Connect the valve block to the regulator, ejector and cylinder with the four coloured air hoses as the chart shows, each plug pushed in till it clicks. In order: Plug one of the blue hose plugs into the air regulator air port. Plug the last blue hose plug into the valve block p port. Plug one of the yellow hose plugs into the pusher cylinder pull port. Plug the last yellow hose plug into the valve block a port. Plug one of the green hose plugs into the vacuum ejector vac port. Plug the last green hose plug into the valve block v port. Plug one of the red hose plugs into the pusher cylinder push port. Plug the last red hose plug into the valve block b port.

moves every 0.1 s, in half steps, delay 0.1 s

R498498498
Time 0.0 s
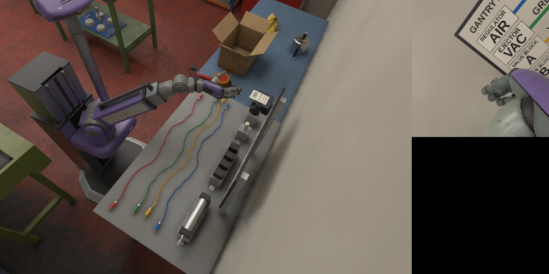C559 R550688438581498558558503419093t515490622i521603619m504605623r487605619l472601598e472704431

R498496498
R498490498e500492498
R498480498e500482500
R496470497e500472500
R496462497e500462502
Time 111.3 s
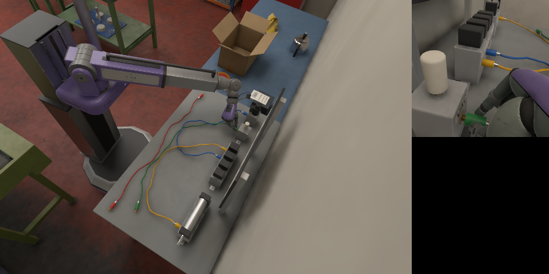C559 R570764427541586469440500420000t513542619i515565623m507532570r492529564l483531557e540719465

R519502493500514500500
R519504495500514500500
R519504497498516498500t510532480i508458480
hold
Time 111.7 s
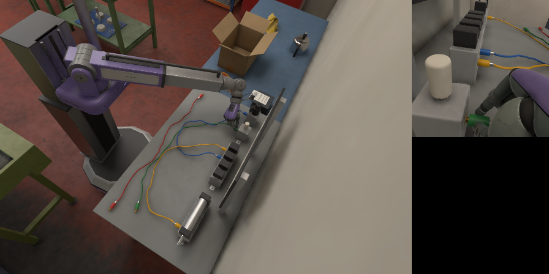C559 R572764427537586465432499426000t510543618i515565623m507532570r492529564l483531557e545719465

R511508498500504500500t508526483
R506512499502500500500t507521486i506467483
R506514499t505515491i504472488m500500501
Rt505510495i503478491m500500502r500501499l501500502
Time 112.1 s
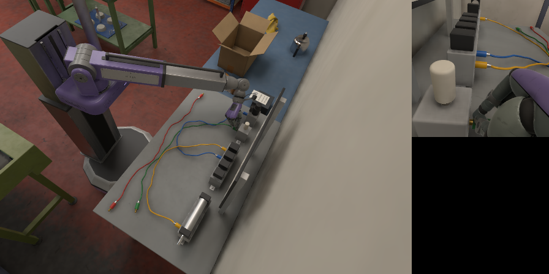C559 R573762426536585462428499431000t513552615i517559622m507533570r492529564l483531557e548718465

R504510499t504507497i502480493m500500503r500501501
R498502498t503495502i501491497m500502505r500500504l501500505
R494500499t502482506i499504501m500500511r499501510l500501510
R496500501t502478506i499509501m500501510r499501507l499502511
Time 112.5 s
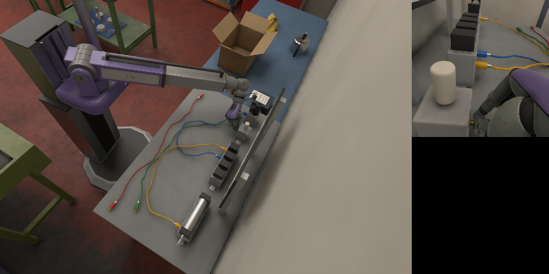C559 R573762426536585462428499430000t513550616i516558621m507533571r492529566l483530558e548718465

Ri498511502m499502512l499502509
Ri498510501m499503508r500501503
Rt501492501i499506500r500501503
Rt501493501i500501500
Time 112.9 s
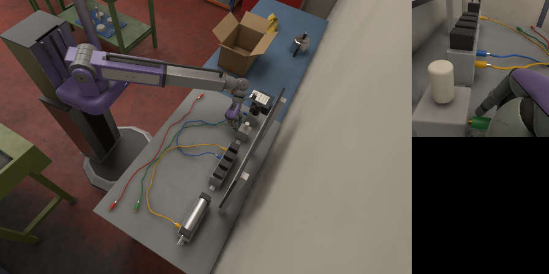C559 R572762426536585463429499430006t514532621i515569623m506536586r492531576l482532569e547718465

Rt502493502i500498500r500500502l501500502
Rt502493502
R494500499498494498500t503494502
R486504501497484495500t503494502
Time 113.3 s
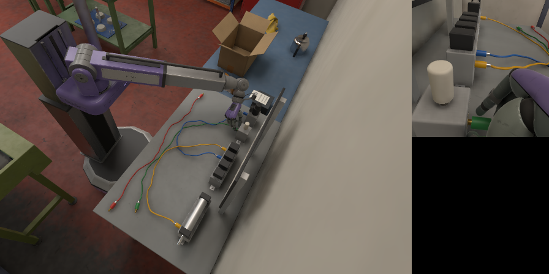C559 R572762426536585463429500430009t513528621i515568623m506536587r492531578l482532571e546718465

R479508504495478493500t504495501
R475508506494474491500t501500500
R475508506494474491500t499503499
R473506505494474491500t498504499
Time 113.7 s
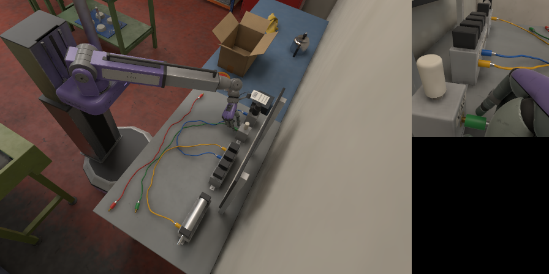C559 R569764427545582465439500421014t517523623i515568623m506536587r492531579l482532571e537720467

R479506504496480491500
hold
Rt500501500
R498498498500500500500
